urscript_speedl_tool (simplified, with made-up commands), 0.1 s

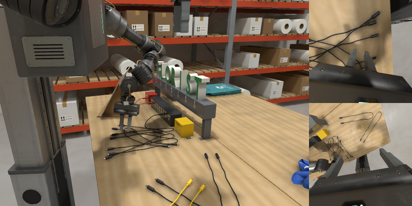R 74 -4 657, 0 100 0, 5 0 -100, 110. L -144 440 943, -12 99 -12, -98 -10 18, 23. Base. Camera 530, 0 32 95, 100 1 0

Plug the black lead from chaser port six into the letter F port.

right: speedl(in_tool([0.000, 0.000, 0.000, 0.00, 0.00, 0.00]), a=5)
right: rq_move(0)
left: speedl(in_tool([0.201, 0.007, 0.056, -0.21, 0.29, 1.36]), a=5)
left: rq_move(202)
set_base([0.000, 0.000, 0.00])
